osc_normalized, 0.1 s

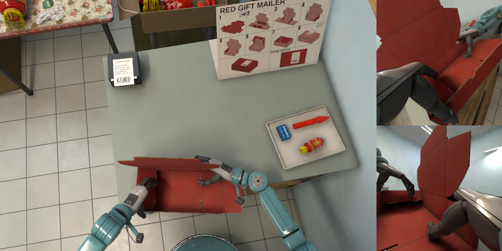R 466 -25 822, -1 81 -59, 81 35 47, 49, tips 20 19 120, 21 83 126, 4 83 125. L 408 153 852, -4 -25 -97, -88 47 -8, 96, tips 15 12 123, 21 -106 124, 4 -106 125. Base. Camera 302 35 1952, 30 -6 -95, -18 -98 0

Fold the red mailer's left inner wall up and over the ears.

[0.004, 0.000, -0.002, -0.006, 0.015, -0.002, -0.28, 0.000, 0.000, 0.000, 0.000, 0.000, 0.000, 0.000, 0.000, 0.000, -0.012, 0.007, -0.020, 0.085, -0.002, 0.027, -1.00, 0.000, 0.000, 0.000, 0.000, 0.000, 0.000, 0.000, 0.000, 0.000, 0.000, 0.000, 0.000]
